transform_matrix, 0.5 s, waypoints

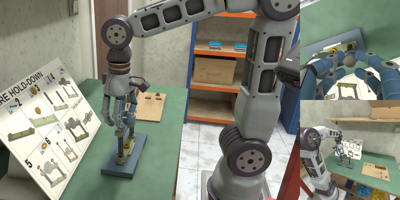R 682 59 163, 0 0 -100, 30 95 -1, 16, tips 18 -16 146, 18 16 147, -18 16 146, -18 -16 147. Base. Camera 491 690 533, 15 -90 -42, -98 -18 3
matrix: -0.954 0.301 -0.004 0.682 0.301 0.954 -0.004 0.059 0.003 -0.005 -1.000 0.163; gripper: 0.016; thumb: 0.018 -0.016 0.146; index: 0.018 0.016 0.147; middle: -0.018 0.016 0.146; ring: -0.018 -0.016 0.147
base: 0.000 0.000 0.000

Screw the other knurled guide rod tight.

matrix: -0.969 0.249 -0.005 0.682 0.249 0.969 -0.004 0.059 0.004 -0.005 -1.000 0.154; gripper: 0.008; thumb: 0.018 -0.012 0.146; index: 0.018 0.011 0.147; middle: -0.018 0.012 0.146; ring: -0.018 -0.011 0.147
